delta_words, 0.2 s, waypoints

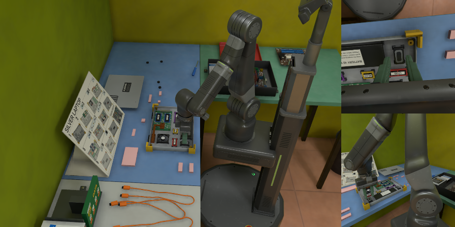R 68 1102 1125, 0 100 0, -6 0 -100, 29. Base. Camera 1151, 0 65 76, 100 0 0

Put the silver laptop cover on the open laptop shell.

R left 11 up 31 away 22 tipnear 3 cw 1 tipleft 1 open 40 B500500500
